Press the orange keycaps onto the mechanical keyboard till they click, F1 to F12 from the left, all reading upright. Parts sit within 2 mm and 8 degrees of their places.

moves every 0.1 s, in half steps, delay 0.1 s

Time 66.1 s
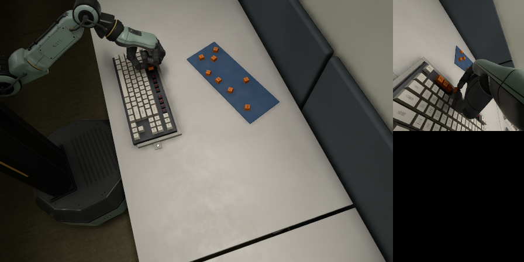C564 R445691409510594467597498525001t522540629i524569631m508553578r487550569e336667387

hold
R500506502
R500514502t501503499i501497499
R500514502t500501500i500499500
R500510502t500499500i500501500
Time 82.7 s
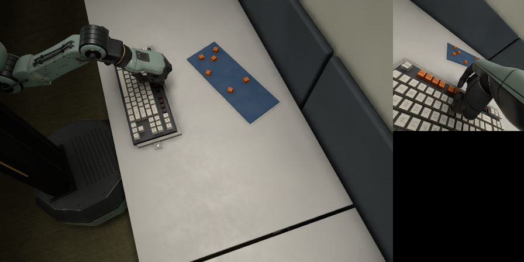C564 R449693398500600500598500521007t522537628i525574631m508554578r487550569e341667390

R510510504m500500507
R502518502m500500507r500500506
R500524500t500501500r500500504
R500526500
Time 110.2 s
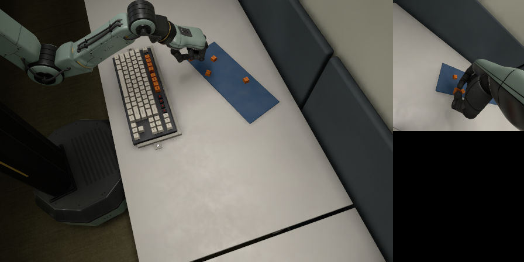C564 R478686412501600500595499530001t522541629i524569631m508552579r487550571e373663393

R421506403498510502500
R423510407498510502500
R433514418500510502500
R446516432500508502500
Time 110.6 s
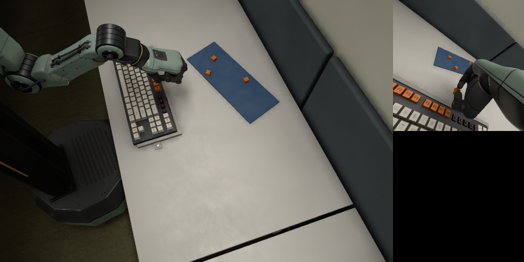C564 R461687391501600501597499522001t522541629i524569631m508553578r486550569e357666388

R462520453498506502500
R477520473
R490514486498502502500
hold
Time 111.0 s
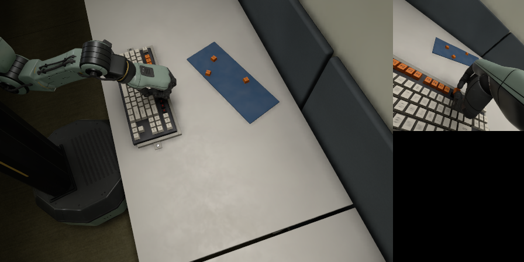C564 R454691382501600500598499519001t522541629i524569631m508553578r486550569e348667389

R500500500
hold
hold
R502506502
R502512502t501503498i501497498m500501500
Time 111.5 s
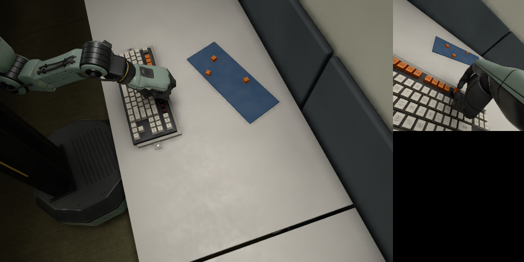C564 R454692382500600500598500518001t522541629i524569631m508553578r486550569e347667389

R500512502t500501500i500499500m500501500
R500508500t500499500i500501500m500499500
R500506500m500499500
Rt500498500i500502500
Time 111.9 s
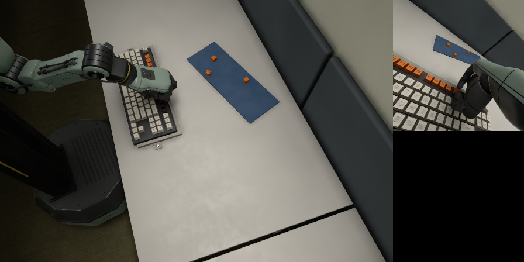C564 R454694382500600500598500518002t522540629i524570631m508553578r486550569e347667389

Rt500497500i499505500m500500504r500499504
Rt500498500m500500507r500499506
Rm500500507r501498508
Rt500501500m499500507r501499506
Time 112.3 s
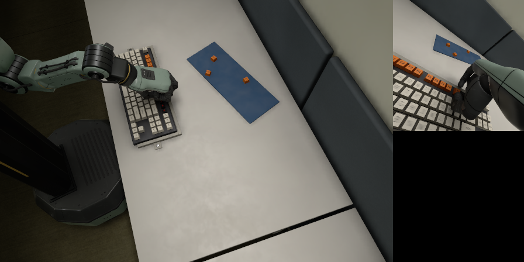C564 R454694382500600500598500518006t522538629i524575631m508552583r486549574e347667389

hold
R500492500500496500500r500500502
R502486500500494500500i500499499m500500502
R510488502500496500500
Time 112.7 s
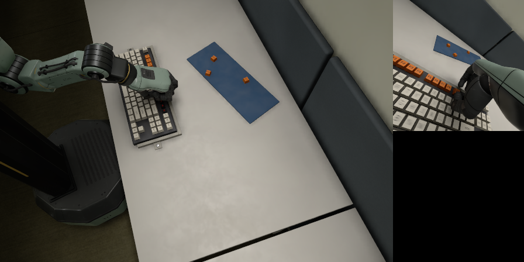C564 R454693382500600500598500520006t522539629i523575631m508552588r487548579e347667389

R516498505r500500501
R510510504
R502518502
R500522500
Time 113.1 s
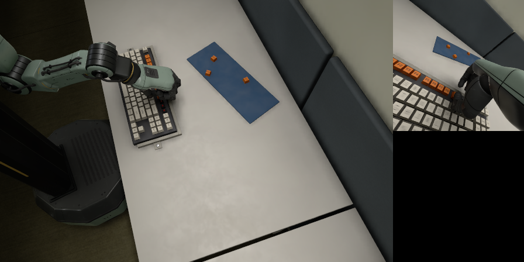C564 R456694383500600500598500521005t522539629i524575630m508552589r487548580e350667388

R500526500
R500526500
hold
Rt501499503
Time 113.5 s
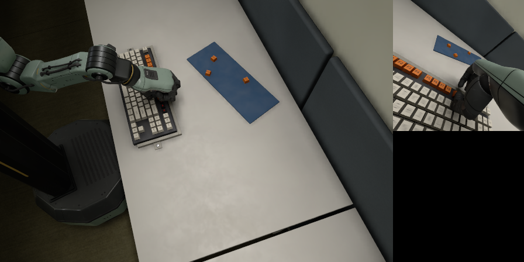C564 R456695383500600500598500521005t522539626i524575630m508552589r487548580e349667388

Rt501499504
R502518502
R502502502t501499505
R502486502
R504474502t501498504
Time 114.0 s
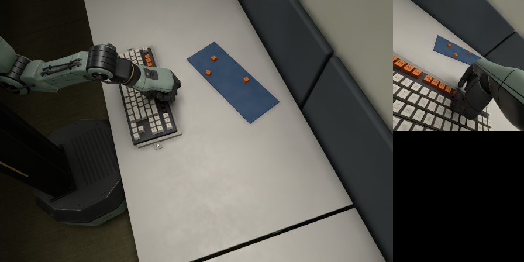C564 R456694383500600500598500521005t522539627i524575630m508552589r487548580e349667388

R506468502500504498500t500500501
R520472505502514500500t500501499
R538478509504526500500t499501498
R561486514504538500500
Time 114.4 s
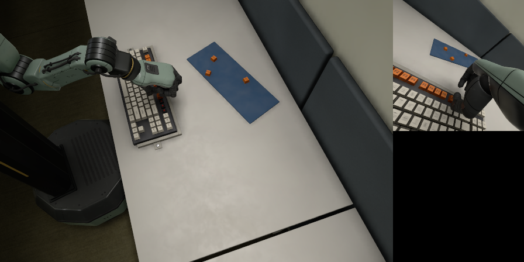C564 R458689384500600501599500516006t523538631i524575630m508552589r487548580e353667388

R577490519506548500500
R587492523506556500500
R591496525506560498500
R593498525506562498500
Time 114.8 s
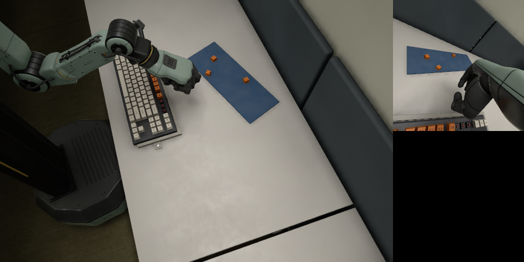C564 R474686388500600505598501481005t522538629i524575630m508552589r487548580e365665389

R593500525506562496500
R595500527506562494500
R593500527506562494500
R581502523504554496500
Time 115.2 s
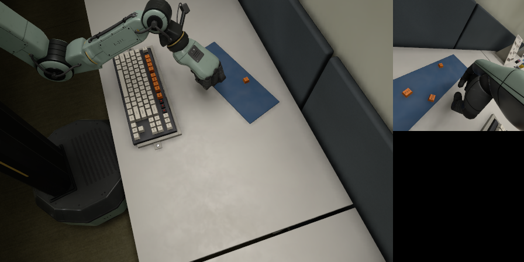C564 R495686393505599509579502439005t522538629i524575630m508552589r487548580e385658394

R571508520502546496500
R565510518502542494500
R557514516502538494500
R549518516502534496500
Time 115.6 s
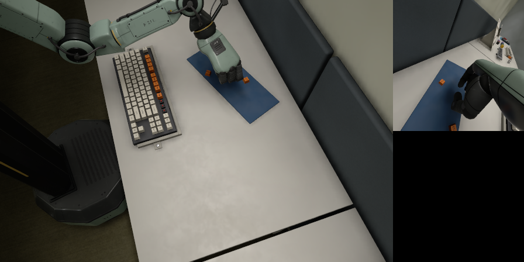C564 R512688398512599509551502414005t522538629i524575630m508552589r487548580e403647401

R538524513502528496500
R528530507500518498500
R516526503500510498500
hold
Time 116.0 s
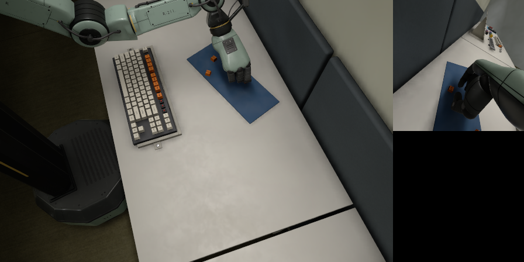C564 R521693400515599507532502405005t522538629i524575630m508552589r487548580e414636406

R500502500
hold
hold
R506508496
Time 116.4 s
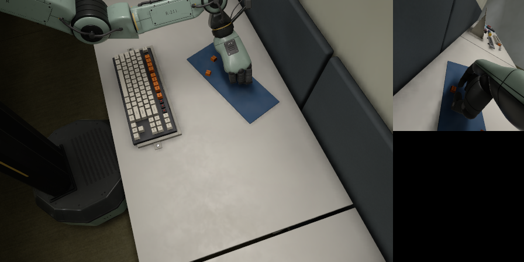C564 R522695401516598507530502405005t522538629i524575630m508552589r487548580e415635406

R518518489500502500500
R520522487
R512520492
R502516496t500503499i500496500
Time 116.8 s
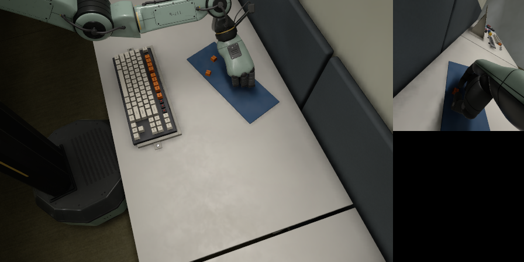C564 R525698399516598507529502404005t522538629i524575630m508552589r487548580e419631406

R500506498t500504499i500495500
R500502500t500504500
Rt500503500i500495500
Rt500499499i500499499
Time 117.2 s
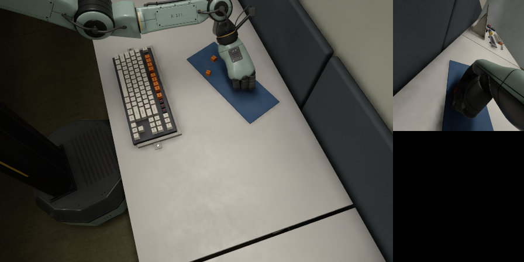C564 R525700398516598507529502404001t522541629i524571631m508552589r487548580e419630406

Rt501501498i501496498m500501497r500500497
Rt501502498m500500496r500500496
Rt501504499
Rm500500496r500500496
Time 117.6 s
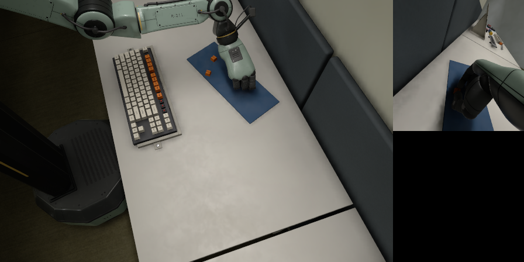C564 R525700398516598507529502404002t522540628i524570630m508552587r487548577e419631406

R500494500500498500500m500500496
R500488500500494500500m500500496r500500497
R500490498500484500500m500500496r500501497
R500494498500472500500
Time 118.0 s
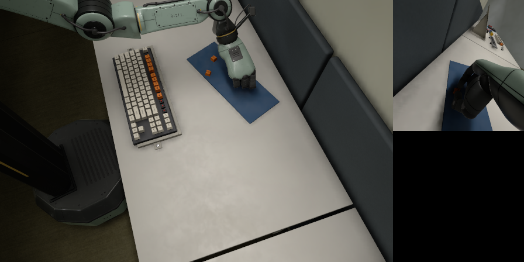C564 R525699398516598507531502405001t522541629i524570631m508552582r487548573e418632405

R502498498500458500500
R504498498500448500500m500501498r500501498
R502498498500442500500
R502498498502438500500
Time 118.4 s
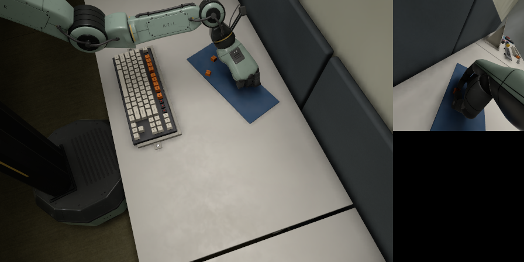C564 R525698398513599511558502418001t522541629i524570631m508553579r487550571e412639401

R504500500502438498500
R504500500502440498500
R504500500502442500500
R502500498500442500500
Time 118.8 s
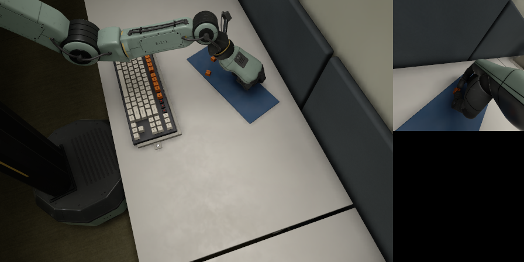C564 R526698398506599516588502453002t522541629i524570631m508553578r487550570e407644394

R502500500502444498500
R504500500502444498500
R504500500502444500500
R504502500502450500500
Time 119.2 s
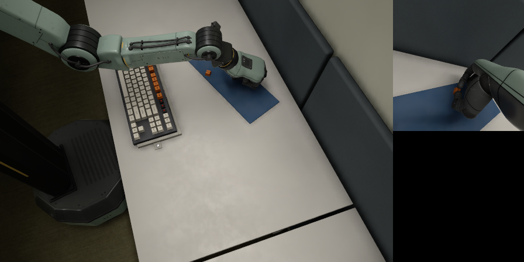C564 R526698398499599516600501495002t522541629i524570631m508553578r487550570e410642388

R502504502502458500500
R500504502502472502500
R500504500502484502500
R500504500
